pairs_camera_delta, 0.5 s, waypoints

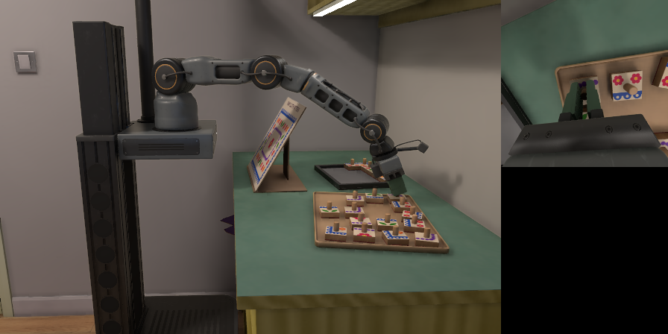R 419 63 1232, 40 90 18, -10 24 -97, 11. Base. Camera 406, 0 -97 -24

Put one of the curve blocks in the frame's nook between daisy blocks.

position x=-4 y=-60 z=+14 rotation rx=+0.0 ry=-2.2 rz=-0.7 grip=-11 | base forward=+0 left=+0 turn_left=+0.0
